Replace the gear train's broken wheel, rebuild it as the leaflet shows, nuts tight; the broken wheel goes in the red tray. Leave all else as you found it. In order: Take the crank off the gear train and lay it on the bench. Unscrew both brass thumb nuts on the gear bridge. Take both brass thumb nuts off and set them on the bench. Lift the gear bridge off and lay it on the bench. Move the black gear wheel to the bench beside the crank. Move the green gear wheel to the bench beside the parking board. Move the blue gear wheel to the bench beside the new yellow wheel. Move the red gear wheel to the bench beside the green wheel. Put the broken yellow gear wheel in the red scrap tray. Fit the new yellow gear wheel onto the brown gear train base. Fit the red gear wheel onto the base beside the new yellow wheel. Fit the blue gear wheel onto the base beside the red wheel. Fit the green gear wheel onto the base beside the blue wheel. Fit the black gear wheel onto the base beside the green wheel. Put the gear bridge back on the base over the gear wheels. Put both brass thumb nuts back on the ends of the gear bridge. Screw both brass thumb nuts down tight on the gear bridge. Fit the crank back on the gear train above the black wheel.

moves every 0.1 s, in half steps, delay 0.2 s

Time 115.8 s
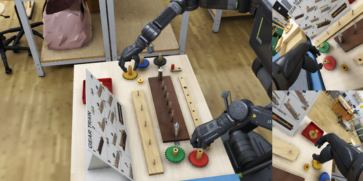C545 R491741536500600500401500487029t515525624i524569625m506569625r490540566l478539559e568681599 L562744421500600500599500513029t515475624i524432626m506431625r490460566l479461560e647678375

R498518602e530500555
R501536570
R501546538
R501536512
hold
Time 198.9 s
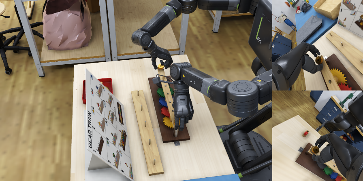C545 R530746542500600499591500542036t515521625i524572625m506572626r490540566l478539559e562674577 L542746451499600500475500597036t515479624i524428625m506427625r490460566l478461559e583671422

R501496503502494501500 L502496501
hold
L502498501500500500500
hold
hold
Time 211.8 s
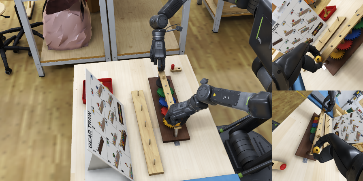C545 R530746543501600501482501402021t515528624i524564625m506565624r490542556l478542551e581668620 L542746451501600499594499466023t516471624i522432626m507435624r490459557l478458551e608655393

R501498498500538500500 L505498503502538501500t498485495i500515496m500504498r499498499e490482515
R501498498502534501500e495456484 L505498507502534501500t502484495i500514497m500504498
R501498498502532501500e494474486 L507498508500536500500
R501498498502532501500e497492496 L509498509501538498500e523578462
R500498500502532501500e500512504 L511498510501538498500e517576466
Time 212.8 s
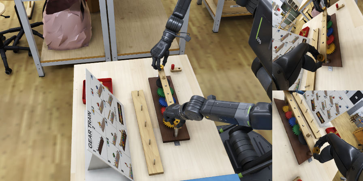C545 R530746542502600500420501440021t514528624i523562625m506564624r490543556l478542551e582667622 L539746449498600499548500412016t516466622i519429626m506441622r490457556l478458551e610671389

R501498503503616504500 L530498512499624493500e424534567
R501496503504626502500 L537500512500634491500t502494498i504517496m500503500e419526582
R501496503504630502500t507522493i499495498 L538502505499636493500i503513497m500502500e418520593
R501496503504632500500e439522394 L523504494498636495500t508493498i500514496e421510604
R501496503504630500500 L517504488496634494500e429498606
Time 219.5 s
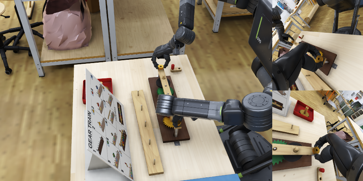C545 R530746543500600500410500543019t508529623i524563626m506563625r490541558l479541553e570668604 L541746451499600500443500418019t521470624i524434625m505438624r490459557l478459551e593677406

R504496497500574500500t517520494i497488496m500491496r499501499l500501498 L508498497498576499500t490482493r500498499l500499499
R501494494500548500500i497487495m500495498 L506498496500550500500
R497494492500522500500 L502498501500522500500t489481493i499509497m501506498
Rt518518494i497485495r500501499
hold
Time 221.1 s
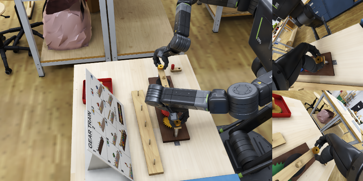C545 R530744542500600500440499580035t510522623i524572625m506571624r490541559l478541553e565669593 L542744451500600500411500454035t519478624i524428625m505428625r490458559l478459553e586677415

R560476550500534500500r500500504l500500503 L521470470500428500500r499499503
R578490563500544500500r500501503l500500502e519490543 L528482462500404500500r500500502l500500502
R587498572500550500500m500499500r500500502e522484545 L531494455500392500500r500500502e597492394
R588504575501552498500r500500502l500500502e524478546 L531496455500386500500r500501503e613488398
R575522564501544498500t501500500l500500501e521488535 L531498455502386501500r500501501l501500502e613488411
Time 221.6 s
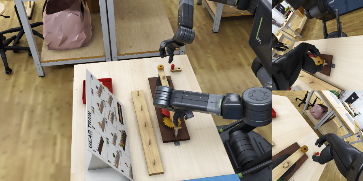C545 R542739553499600500460500592039t514520624i524573625m507574625r490541564l478540558e569665602 L545737445499600499445499416038t515479624i524427625m506427625r490459564l478460557e601672397

R555552547501532498500e509512518 L531498455502384501500r500501501e622488422
R530570526501518498500l501499501 L530498457502388501500e622486435
R513570511 L529498459502394501500l500501501e609486452
R504552502 L527498464500402500500
R501530503 L525496468500410500500
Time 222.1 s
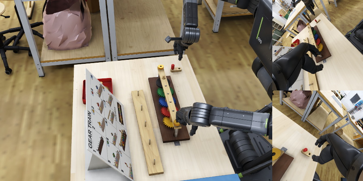C545 R555749564500600500487500599038t515520624i524573625m506574625r490540566l479539559e571669607 L553737434500600499537499407038t515479624i524427625m506427625r490460566l479460559e629669379

R501510503 L526496470500414500500
L526498470500416500500
Re500498500 L524498470500414500500e552524490
L522498469500414500500e540530495
L521498468500418500500
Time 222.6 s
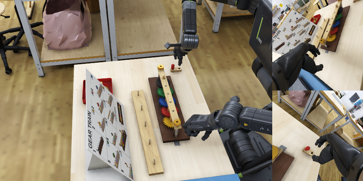C545 R555754564500600501487500599038t515520624i524573625m506574625r490540566l479539560e571671606 L559737426501600499590499457038t515479624i524427625m506427625r490460566l479461560e646670375

L516496472499426502500
L510496480499450502500
L504498493498478499500
L501498498498494499500
hold
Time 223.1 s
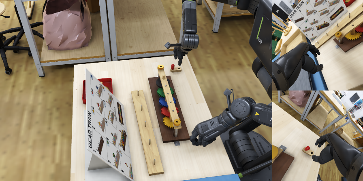C545 R555754564500600501487500599038t515520624i524573625m506574625r490540566l479539560e571671606 L563737419500600500599500512038t515479624i524427625m506427625r490460566l479461560e649673375

hold
hold
hold
R499500502 L501498503
L500498504
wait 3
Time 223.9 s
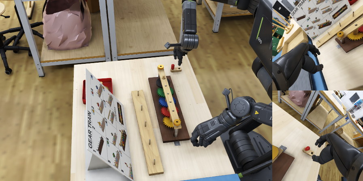C545 R555754564500600501487500599038t515520624i524573625m506574625r490540566l479539560e571671606 L563737420501600499599500513038t515479624i524427625m506427625r490460566l479461560e648673375

R504506504499500502500
R508516506497498501500
R508528506
R505538503
R502544501
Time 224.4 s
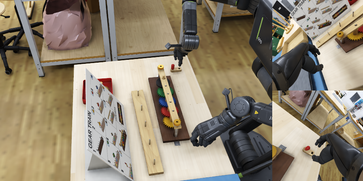C545 R556757565500600500486500599038t515520624i524573625m506574625r490540566l479539560e571672607 L563737420501600500599500513038t515479624i524427625m506427625r490460566l479461560e648673375

R500542500
R499542502
R502538501
R501524503
hold
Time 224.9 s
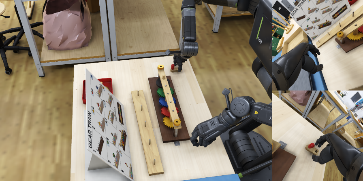C545 R556768565500600500486500599038t515520624i524573625m506574625r490540566l479539560e570679604 L563737420501600499599500513038t515479624i524427625m506427625r490460566l479461560e648673375

hold
R502498501
hold
Rt500505500i500495500m500495500
Rt500511500i500489500m500489500
Rt500512500i500488500m500488500
Rt500504499i499498499m500498499
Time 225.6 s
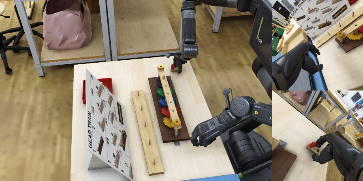C545 R556769565500600499486501599029t515524624i524569625m506569625r490540566l479539560e570680604 L563737420501600500599500513038t515479624i524427625m506427625r490460566l479461560e648673375

Rt501513496i498495498m499495497r500500498l500501498
Rt502524491i498490496m499490495r500500497l500500497
Rt503529489i498485496m499486495l501500497
Rt503527490r500500497l501500497
R501488503i498485495r500500497
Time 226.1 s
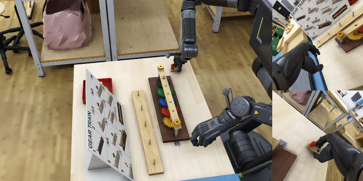C545 R556769565500600499486501599018t515531623i523564625m506564625r490540563l479539557e570680604 L563737420501600499599500513038t515479624i524427625m506427625r490460566l479461560e648673375

R501468503t503527489m500487494l500500498e500476504
R502446501r500500497l500500498
R502428501l500500498 L502498501
R502424501
R499432502r500501498l500501498
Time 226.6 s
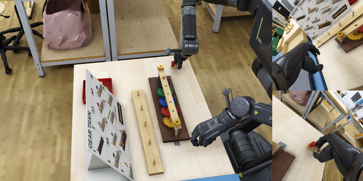C545 R556760565500600499486501599018t515531624i523564625m507564625r490540559l479539554e571674606 L563737420501600500599499513038t515479624i524427625m506427625r490460566l479461560e648673375

R500434500
R498422499e508456506
R488420483r499501498l500501499
R471434454500498500500
R456460427e464460424
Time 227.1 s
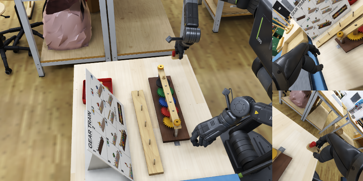C545 R555742564500600499486501599018t515531624i523564625m507564625r490541557l478541552e573664609 L563737420501600499599500513038t515479624i524427625m506427625r490460566l479461560e649673375

R444480410500496500500r500502499l500501500e460468402
R438492404e463484399
R438498404500496500500e468504399
R442498406499496502500
R442500406499496502500
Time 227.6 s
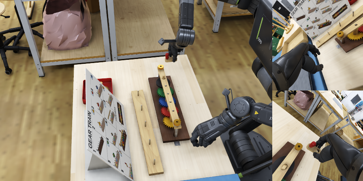C545 R543737543500600500484500599018t515531624i523564625m507564625r490543556l478542551e565659587 L563737419501600499599499513038t515479624i524427625m506427625r490460566l479461560e648673375

R449506419499496502500
R459512435
R477514462
R490508484
hold
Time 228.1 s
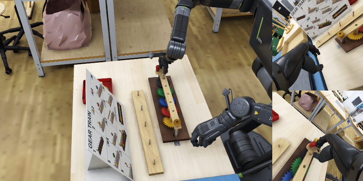C545 R531739524500600500482500598018t515531624i523564625m507564625r490543556l478542551e562664568 L563738419501600500599499513038t515479624i524427625m506427625r490460566l479461560e648672375

hold
hold
hold
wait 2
R500502500499498502500
R498506499501496503500
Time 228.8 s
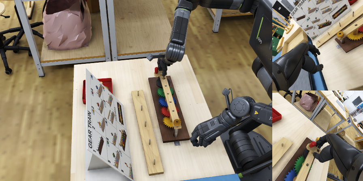C545 R531739523500600500482500598018t515531624i523564625m507564625r490543556l478542551e562664567 L563737420501600500599499513038t515479624i524427625m506427625r490460566l479461560e648672375

R500510500
R502510501
R502508501
R501508503
Rt502527489
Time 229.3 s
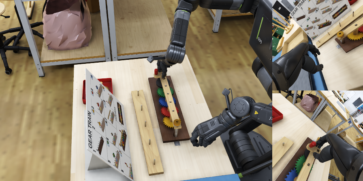C545 R531742523499600500480499598018t515531624i523564625m507564625r490543556l478542551e561666566 L563737420501600500599499513038t515479624i524427625m506427625r490460566l479461560e648672375

hold
hold
R502506501
R502512501
R502516501
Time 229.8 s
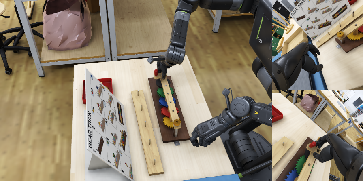C545 R531743523498600500480499598018t514531624i523564625m507564625r490543556l478542551e561666566 L563737420501600500599499513038t515479624i524427625m506427625r490460566l479461560e648672375

R501512503
hold
hold
hold
R502500501t501514496i499493498m499493498
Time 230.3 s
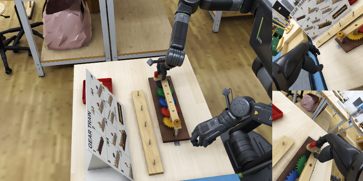C545 R531745523498600500480499598018t514531624i523564625m507564625r490543556l478542551e561668566 L563737420501600500599500513038t515479624i524427625m506427625r490460566l479461560e648672375

Rt499500500i500499500m500499500
Rt500499500i500501500m500501500
Rt500499500i500502500m500502500
Rt500499500i500502500m500502500
Rt500498500i500503500m500502500
Rt501493500i500506500m500506500r500498504l501498502
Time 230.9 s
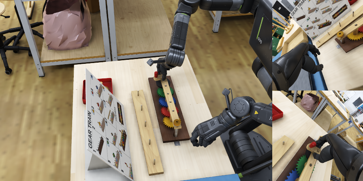C545 R531746523499600500480499598023t514528624i524566625m506567625r490543556l478542551e561668566 L563737420501600500599499513038t515479624i524427625m506427625r490460566l479461560e648672375

R503496504r500499503l500499503
R503482504r500498507l501498505
R501466503r500500504l500499504e501476498
R500450500499500497500r500500504
R501444503r500500502l500500502
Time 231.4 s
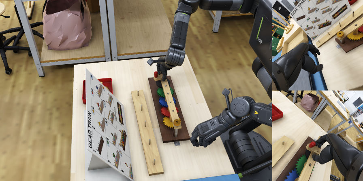C545 R531743523499600500480500598036t515522624i524572625m506572625r490541562l478540556e561666566 L563737420501600500599499513038t515479624i524427625m506427625r490460566l479461560e648672375

R501446503499500497500r500500502
R504450506l501500502
R512448521500492500500r500500502e510456525
R522448545500484500500r500499501e514436543
R534464575500472500500r500499501e522438578
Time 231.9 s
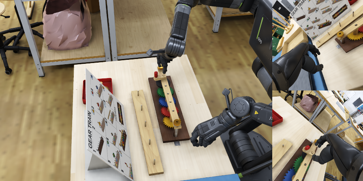C545 R531730524500600500478500598036t515521624i524572625m506572625r490541565l479540559e562658569 L563737419501600500599499513038t515479624i524427625m506427625r490460566l479461560e648672375

R548484597501464498500l500499501e529456608
R553496609501458498500e536476625
R551498608500458500500e546484628
R547500595498464499500e548496614
R538498572500472500500e543506593
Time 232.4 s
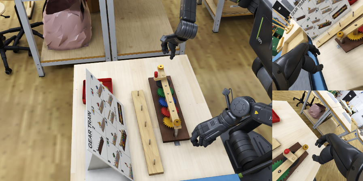C545 R541726546500600500450500587036t515521624i524572625m506572625r490540566l479539560e570648595 L563737420501600500599499513038t515479624i524427625m506427625r490460566l479461560e648673375

R522498540501484498500
hold
R501500503
R500500500500500500500
hold
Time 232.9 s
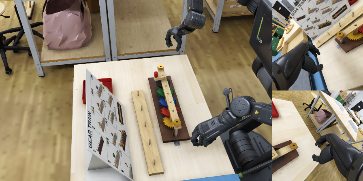C545 R546726556501600500439500579036t515521624i524572625m506572625r490540566l479539560e576649607 L563737420501600499599500513038t515479624i524427625m506427625r490460566l479461560e649673375

R501498503
hold
hold
hold
hold
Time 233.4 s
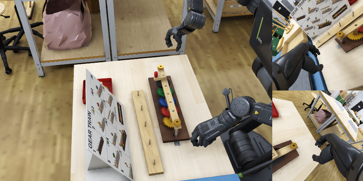C545 R546726556500600500439501579036t515521624i524572625m506572625r490540566l479539560e576649608 L563737420501600499599500513038t515479624i524427625m506427625r490460566l479461560e649673375

hold
hold
hold
hold
hold
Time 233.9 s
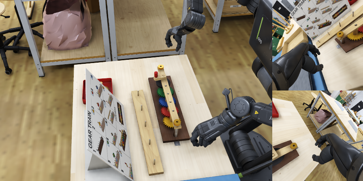C545 R546726556500600500439501579036t515521624i524572625m506572625r490540566l479539560e576649608 L563737420501600499599500513038t515479624i524427625m506427625r490460566l479461560e648673375

hold
hold
hold
hold
hold
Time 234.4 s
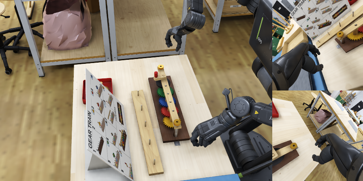C545 R546726556500600500439501579036t515521624i524572625m506572625r490540566l479539560e576649608 L563737420501600499599500513038t515479624i524427625m506427625r490460566l479461560e648673375

done
